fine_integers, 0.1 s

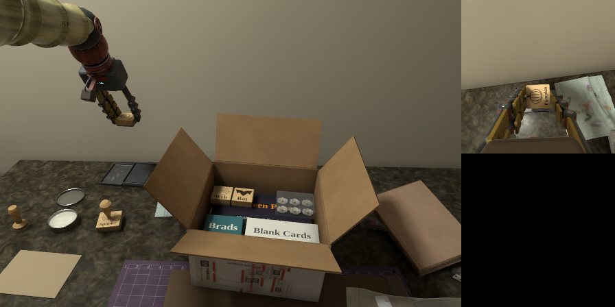R 775 -647 217, 29 -35 -89, -77 -64 0, 49. Camera -14 -305 587, 62 -58 -52, -68 -73 0
77485,-64735,21652,25981,-12215,6287,4895

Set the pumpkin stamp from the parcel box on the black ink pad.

77390,-64813,20314,25950,-12251,6375,4435
